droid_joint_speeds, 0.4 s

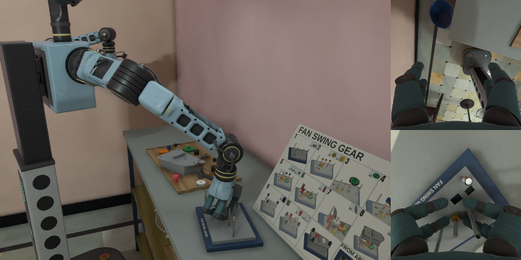R joints 62 94 -103 73 112 -58 -52, 273 -621 23, -5 12 -99, 93 38 0, 21, tips 19 -19 109, 19 18 109, -19 19 109, -19 -18 109. L joints 113 89 -96 129 -78 103 -48, 342 334 297, 0 0 -100, 0 -100 0, 112, tips 19 66 131, 19 -66 131, -19 -66 131, -19 66 131. Torso joints 745. Base. Camera -240 -1246 555, 54 78 -31, 82 -57 -1

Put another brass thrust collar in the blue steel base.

[0.24, 0.32, 0.34, 0.34, -0.30, -0.53, 0.15, 0.82, 0.000, 0.000, 0.000, 0.000, 0.000, 0.000, 0.000, -0.002, 0.000, 0.000, 0.000, 0.000, 0.01, 0.00, 0.01, 0.00, 0.01, 0.01, 0.00, 0.00, 0.000, 0.000, 0.000, 0.000, 0.000, 0.000, 0.000, 0.000, 0.000, 0.000, 0.000, 0.000, -0.004, 0.000, 0.000, 0.000]
